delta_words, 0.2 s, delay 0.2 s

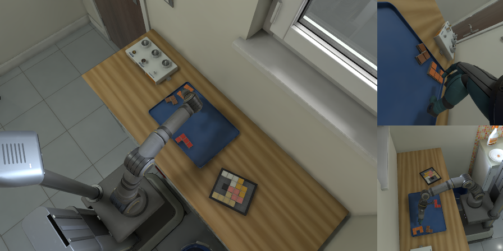R 8 1064 561, 26 96 14, -46 0 89, 34, tips 12 7 93, 12 72 94, 6 36 62. Base. Camera 1119, 0 93 37, 100 0 0

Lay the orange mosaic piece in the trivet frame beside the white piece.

R left 18 down 26 away 60 tipaway 5 ccw 20 tipright 6 open 1t500500500i500500500m500500500
